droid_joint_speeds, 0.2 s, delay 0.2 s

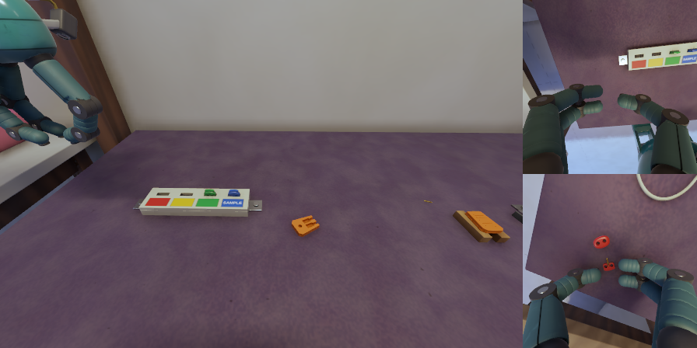R joints 21 96 -49 66 -65 58 120, 287 -704 4, 0 1 -100, 85 53 1, 21, tips 0 -20 129, 12 19 131, -12 19 131. L joints 86 74 -77 115 -87 80 -40, 415 240 132, -1 0 -100, -18 -98 0, 18, tips 0 18 130, 12 -17 131, -12 -17 130. Torso joints 475. Base. Head 0 36. Camera 195 0 242, 81 0 -59, 0 -100 0

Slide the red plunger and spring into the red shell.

[0.01, -0.01, 0.00, 0.00, -0.01, 0.01, 0.03, 0.83, 0.000, 0.000, 0.000, 0.000, 0.000, 0.000, 0.000, 0.000, 0.000, 0.00, 0.00, 0.00, 0.00, 0.00, 0.00, 0.00, 0.85, 0.000, 0.000, 0.000, 0.000, 0.000, 0.000, 0.000, 0.000, 0.000, 0.000, 0.000, 0.000, 0.00, 0.00, 0.00]
